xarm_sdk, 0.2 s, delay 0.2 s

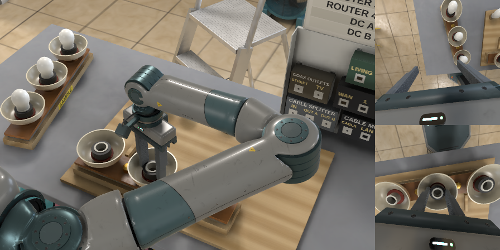R 454 -194 960, 0 0 -100, 32 95 0, 49. L 564 410 1205, 0 0 -100, 0 -100 0, 128. Base. Camera -264 -633 1917, 65 31 -70, 43 -90 -1
right.set_servo_cartesian([453.6, -194.0, 960.5, 180.0, 0.1, 161.1])
right.set_gripper_position(328)
left.set_servo_cartesian([563.9, 410.2, 1204.8, 179.9, 0.1, 0.0])
left.set_gripper_position(850)
base.move(0.0, 0.0, 0.0)

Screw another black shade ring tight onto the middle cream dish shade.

right.set_servo_cartesian([453.6, -194.0, 960.8, 180.0, 0.1, 168.4])
right.set_gripper_position(247)
left.set_servo_cartesian([564.0, 410.1, 1205.0, 180.0, 0.1, 0.0])
base.move(0.1, -0.1, 0.0)
